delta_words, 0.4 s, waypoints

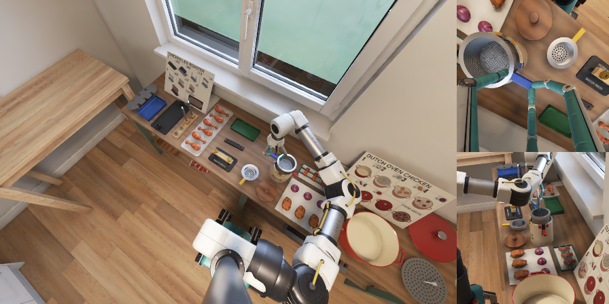R 235 964 444, 3 100 0, -85 3 53, 35, tips 0 -62 201, 4 0 197, -5 0 197. Camera 1143, 0 90 43, 100 0 0

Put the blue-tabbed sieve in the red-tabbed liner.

R left 1 down 56 tipaway 0 close 2t500521500i490487493m510487493
